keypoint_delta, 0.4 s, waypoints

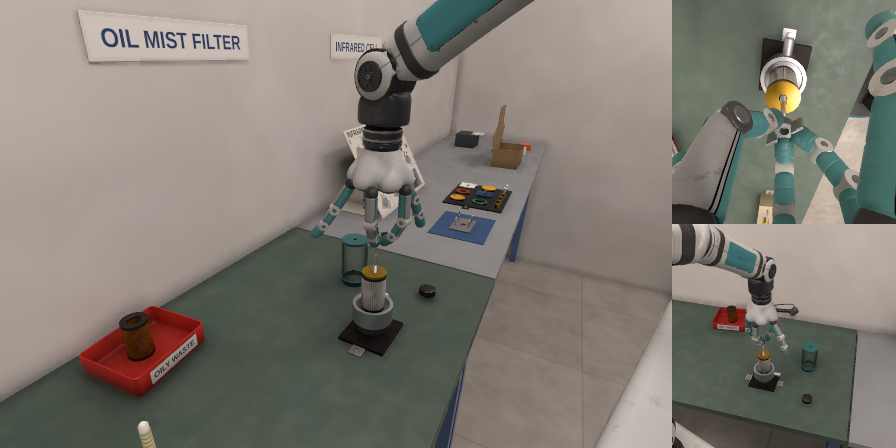R 71 278 584, 0 100 0, 26 0 -97, 13, tips 0 -14 146, 94 -30 142, 9 12 146, -8 12 146, -97 -31 142. Base. Camera 483, 0 40 91, 100 -1 0

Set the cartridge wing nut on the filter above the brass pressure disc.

R499508500504500488498500513t500506497i499500501m499497499r502496498l495499496 B500500500
